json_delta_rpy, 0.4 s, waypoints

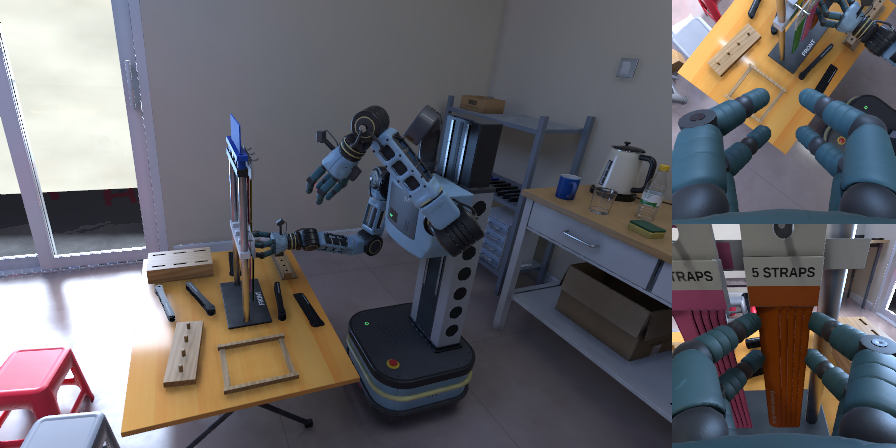R 613 -154 651, 100 -2 -1, -2 -100 0, 35, tips 19 -26 130, 19 26 131, -19 26 131, -19 -26 131. L 488 224 972, 33 -44 -84, -80 -60 0, 22, tips 19 19 131, 19 -19 131, -19 -20 131, -19 19 130. Base. Camera 785 1110 1303, -33 -85 -40, -94 34 6

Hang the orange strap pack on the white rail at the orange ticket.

{"right": {"grip": 0.39, "thumb": {"thumb_x": -0.1, "thumb_y": -4.9, "thumb_z": 0.3}, "index": {"index_x": 0.0, "index_y": 4.8, "index_z": 0.0}, "middle": {"middle_x": 0.0, "middle_y": 4.7, "middle_z": 0.0}, "ring": {"ring_x": 0.0, "ring_y": -4.1, "ring_z": 0.2}}, "left": {"position": {"x": 0.0, "y": 0.1, "z": 0.0}, "grip": 0.21, "thumb": {"thumb_x": 0.0, "thumb_y": 0.3, "thumb_z": -0.2}, "index": {"index_x": 0.0, "index_y": -0.8, "index_z": 0.3}, "middle": {"middle_x": 0.0, "middle_y": 0.1, "middle_z": 0.0}, "ring": {"ring_x": 0.0, "ring_y": 0.1, "ring_z": 0.0}}, "base": {"forward": 0.0, "left": 0.1, "turn_left": 0.0}}
